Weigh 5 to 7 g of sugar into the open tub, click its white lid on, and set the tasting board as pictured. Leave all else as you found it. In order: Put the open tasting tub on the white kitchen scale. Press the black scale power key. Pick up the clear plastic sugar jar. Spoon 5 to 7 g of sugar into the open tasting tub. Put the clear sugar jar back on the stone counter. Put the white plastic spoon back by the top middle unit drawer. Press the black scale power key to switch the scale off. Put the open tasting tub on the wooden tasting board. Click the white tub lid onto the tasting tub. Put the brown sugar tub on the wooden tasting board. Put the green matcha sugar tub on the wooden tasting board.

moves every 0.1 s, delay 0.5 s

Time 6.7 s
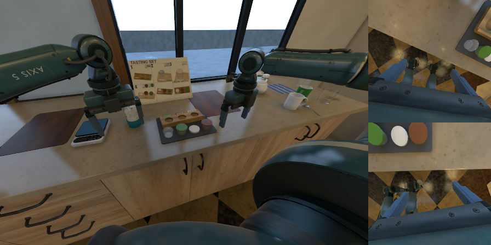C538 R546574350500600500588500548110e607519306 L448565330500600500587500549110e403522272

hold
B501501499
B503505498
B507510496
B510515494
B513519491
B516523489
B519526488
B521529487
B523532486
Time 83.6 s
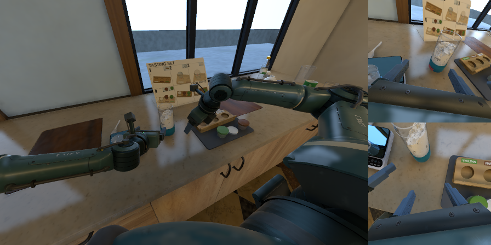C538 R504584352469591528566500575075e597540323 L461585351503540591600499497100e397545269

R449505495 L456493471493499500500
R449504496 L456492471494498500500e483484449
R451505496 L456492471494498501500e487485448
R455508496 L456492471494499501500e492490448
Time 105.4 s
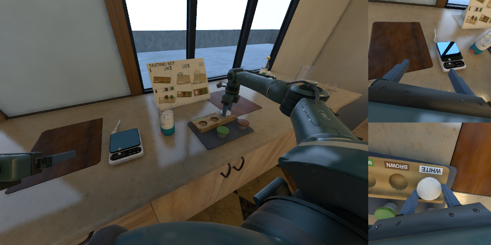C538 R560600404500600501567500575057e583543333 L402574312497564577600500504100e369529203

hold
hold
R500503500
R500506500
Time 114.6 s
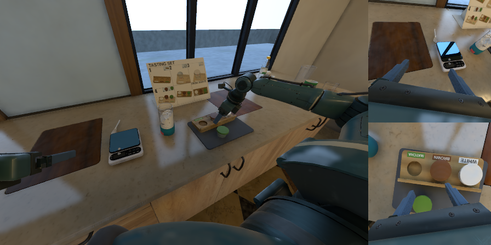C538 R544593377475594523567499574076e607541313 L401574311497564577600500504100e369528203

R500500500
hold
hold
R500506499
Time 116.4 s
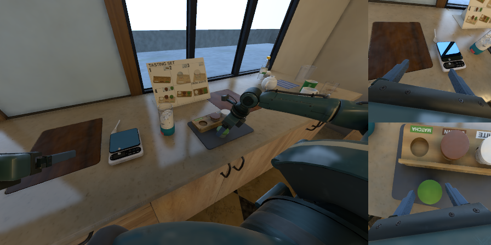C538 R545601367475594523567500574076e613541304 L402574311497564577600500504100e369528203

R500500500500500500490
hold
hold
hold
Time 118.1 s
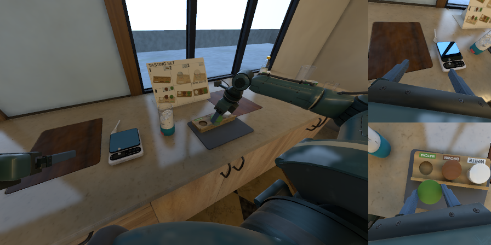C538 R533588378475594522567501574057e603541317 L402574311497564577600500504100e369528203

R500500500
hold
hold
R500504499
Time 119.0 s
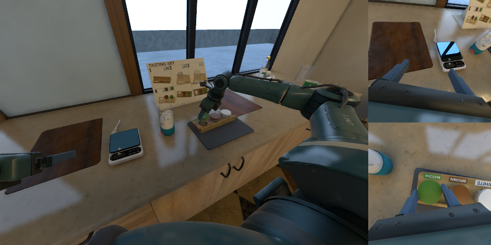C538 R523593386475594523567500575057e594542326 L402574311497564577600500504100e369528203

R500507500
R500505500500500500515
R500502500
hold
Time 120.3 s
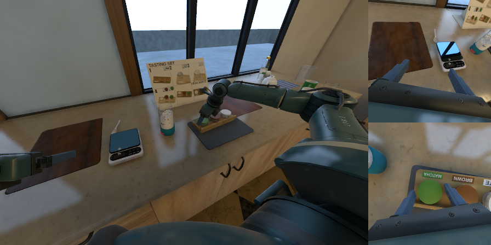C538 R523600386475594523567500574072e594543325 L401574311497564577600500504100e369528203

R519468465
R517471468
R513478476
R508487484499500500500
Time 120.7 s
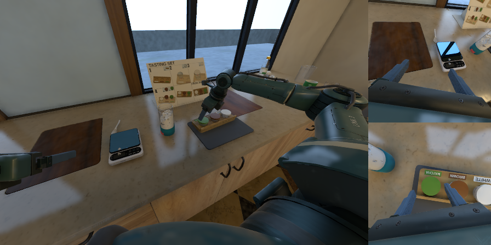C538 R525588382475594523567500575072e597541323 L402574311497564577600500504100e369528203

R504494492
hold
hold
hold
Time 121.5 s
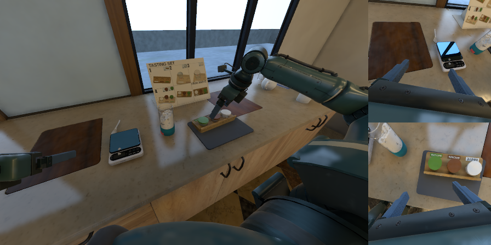C538 R535570363475594523567500575110e608539311 L401574311497564577600500504100e369528203

hold
hold
hold
hold
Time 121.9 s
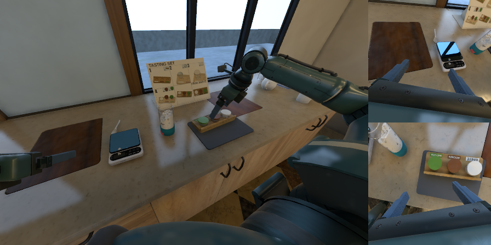C538 R535570363475594523567500575110e608539311 L401574311497564577600500504100e369528203

hold
hold
hold
hold
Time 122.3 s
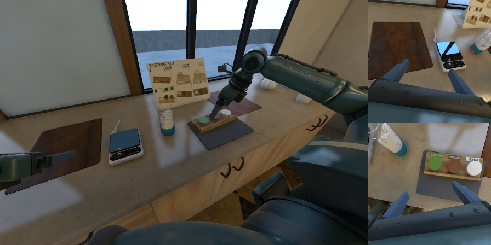C538 R535570363475594523567500575110e608539311 L402574311497564577600500504100e369528203

done
